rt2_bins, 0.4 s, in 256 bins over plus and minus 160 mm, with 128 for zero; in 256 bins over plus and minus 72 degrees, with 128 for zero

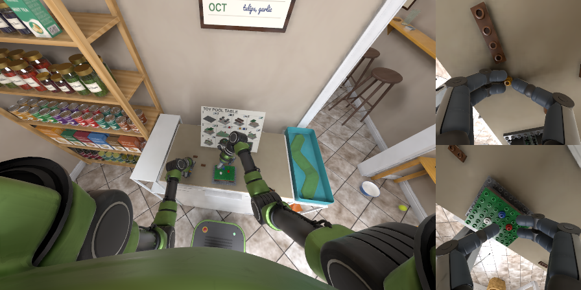R 494 10 108, 0 0 -100, 72 -69 0, 25, tips 0 -22 130, 12 20 131, -12 20 131. L 457 246 12, 0 0 -100, 92 -38 0, 7, tips 0 13 129, 12 -11 131, -12 -11 131. Base. Camera 103 9 946, 54 7 -84, 13 -99 0

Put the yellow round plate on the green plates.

0 128 128 130 128 128 128 207 128 128 128 128 128 128 128 128 128 128 128 128 128 128 128 247 128 129 127 128 127 127 128 127 127 128 128 128
